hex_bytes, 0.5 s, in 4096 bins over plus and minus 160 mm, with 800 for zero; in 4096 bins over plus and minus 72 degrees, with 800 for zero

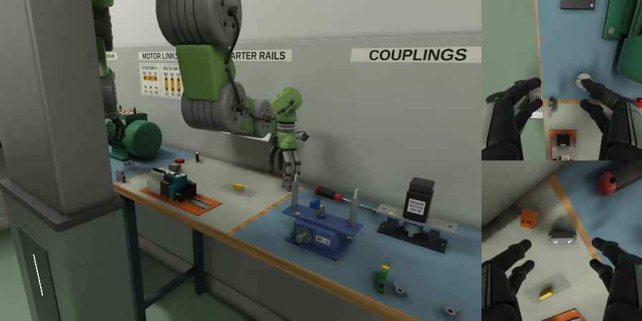R 159 369 1038, 0 100 0, 36 0 -93, 90, tips 19 -53 147, 18 53 147, -18 53 146, -18 -53 147. L -526 300 1199, 0 100 0, 62 0 79, 61, tips 19 38 147, 18 -39 147, -18 -39 147, -18 38 147. Base. Camera 439, 0 30 95, 100 -1 0

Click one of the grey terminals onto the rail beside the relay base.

80781589C7FD80580086D7FF8988008007217FF8007098008008F380080080480180080080083C800800800800800800800800800800800800800800800
